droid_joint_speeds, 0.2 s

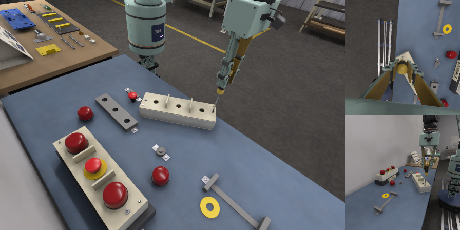R joints 24 50 72 0 58 159, 897 -391 234, 0 0 -100, -6 -100 0, 30. Torso joints 226. Base. Camera 1086 -895 569, -43 53 -74, 72 69 8

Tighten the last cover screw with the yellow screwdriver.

[-0.01, -0.03, 0.01, -0.04, 0.00, 0.31, 0.88, 0.000, 0.000, 0.000, 0.00]
